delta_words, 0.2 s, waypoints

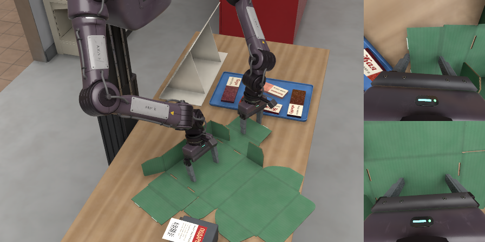R 22 1151 1048, 19 96 -19, -70 0 -71, 109. L 211 1145 1257, 0 100 -7, -76 -4 -64, 76. Base. Camera 1168, -3 66 75, 100 5 0

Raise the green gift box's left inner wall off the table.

R right 2 down 7 away 4 tipaway 0 open 1 L left 5 near 4 tipnear 3 tipright 1 close 2 B500500500
